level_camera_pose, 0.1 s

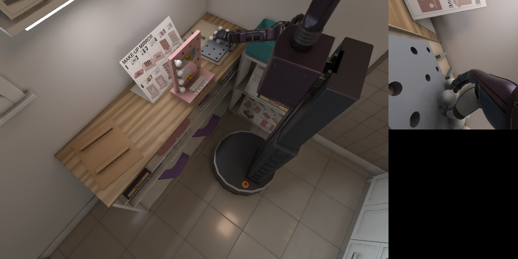R 132 971 1134, -6 85 52, -86 -31 41, 37, tips 13 14 105, 20 64 106, 6 64 105, -9 34 55, -18 32 50. Base. Camera 1817, -3 90 43, 100 4 0
R533743534494585552414469541037t500500500i500500500m500500500r500500500l500500500 B500500500

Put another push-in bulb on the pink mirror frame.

R533744533494585552414469541028t500504500i500494500m500495500l500500499
